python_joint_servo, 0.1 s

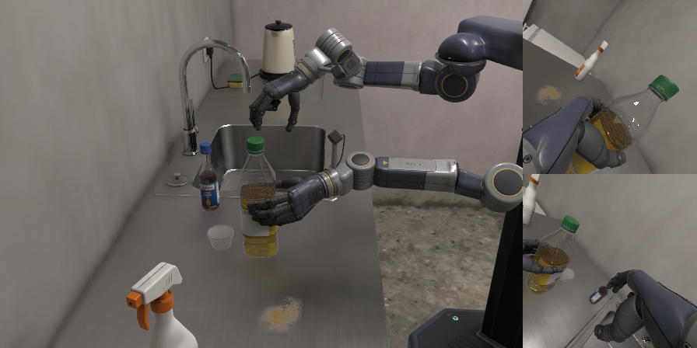R joints 64 89 -61 93 54 -80 41, 580 -381 223, 25 -9 -96, 91 -31 26, 69, tips 15 5 124, 24 89 126, 7 89 125, -10 40 66, -22 39 59. L joints -30 70 -48 28 -32 -36 163, 731 -249 141, 60 -78 -18, -79 -61 1, 74, tips 15 -3 124, 20 -92 125, 4 -92 125, -13 -92 122, -28 -89 109. Torso joints 556. Camera 1326 552 729, -53 -70 -47, -79 62 -4
right.servo_j([1.114, 1.551, -1.068, 1.629, 0.938, -1.401, 0.721])
right.gripper.move(0.069)
right.move_thumb(0.015, 0.005, 0.124)
right.move_index(0.024, 0.089, 0.126)
right.move_middle(0.007, 0.089, 0.125)
right.move_ring(-0.010, 0.040, 0.066)
right.move_little(-0.022, 0.039, 0.059)
left.servo_j([-0.517, 1.229, -0.844, 0.484, -0.554, -0.624, 2.850])
left.gripper.move(0.074)
left.move_thumb(0.015, -0.003, 0.124)
left.move_index(0.020, -0.092, 0.125)
left.move_middle(0.004, -0.092, 0.125)
left.move_ring(-0.013, -0.092, 0.122)
left.move_little(-0.028, -0.089, 0.109)
torso.move(0.556)

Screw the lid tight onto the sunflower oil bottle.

right.servo_j([1.113, 1.552, -1.069, 1.628, 0.938, -1.400, 0.721])
right.move_ring(-0.010, 0.040, 0.065)
right.move_little(-0.021, 0.039, 0.059)
left.servo_j([-0.521, 1.232, -0.844, 0.468, -0.560, -0.616, 2.861])
left.gripper.move(0.060)
left.move_thumb(0.016, -0.003, 0.124)
left.move_index(0.020, -0.092, 0.126)
left.move_middle(0.004, -0.091, 0.125)
left.move_ring(-0.013, -0.091, 0.122)
left.move_little(-0.027, -0.089, 0.109)
